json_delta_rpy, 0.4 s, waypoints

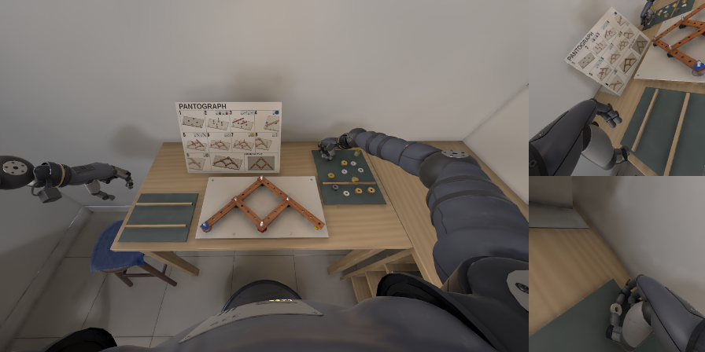R 676 -391 7, 0 -1 -100, 97 25 0, 9, tips 18 30 107, 18 63 108, 6 44 67, -10 40 60, -21 41 54. L 502 412 151, 0 0 -100, -74 68 0, 41, tips 15 -19 124, 24 -75 125, 6 -75 125, -10 -40 65, -21 -39 59. Base. Head -9 53. Camera 124 -11 640, 60 -9 -80, -15 -99 0

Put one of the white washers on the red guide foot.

{"right": {"position": {"x": -3.8, "y": 4.3, "z": 47.6}, "rotation": {"roll": 0.1, "pitch": -0.3, "yaw": -0.3}, "grip": 0.00, "thumb": {"thumb_x": -0.1, "thumb_y": 2.0, "thumb_z": -1.0}, "index": {"index_x": 0.9, "index_y": -5.8, "index_z": -2.4}, "middle": {"middle_x": 0.0, "middle_y": 1.0, "middle_z": -2.5}, "ring": {"ring_x": -0.9, "ring_y": 1.2, "ring_z": -1.9}, "little": {"little_x": 0.0, "little_y": 0.0, "little_z": -2.0}}, "left": {"position": {"x": 0.1, "y": -0.1, "z": 0.0}, "rotation": {"roll": 0.1, "pitch": 0.0, "yaw": -0.2}, "grip": 0.42, "thumb": {"thumb_x": 0.1, "thumb_y": 0.2, "thumb_z": 0.0}, "index": {"index_x": 0.0, "index_y": -0.3, "index_z": 0.0}, "middle": {"middle_x": 0.0, "middle_y": -0.1, "middle_z": 0.0}, "ring": {"ring_x": 0.0, "ring_y": 0.0, "ring_z": -0.3}, "little": {"little_x": -0.4, "little_y": -0.7, "little_z": -0.7}}}
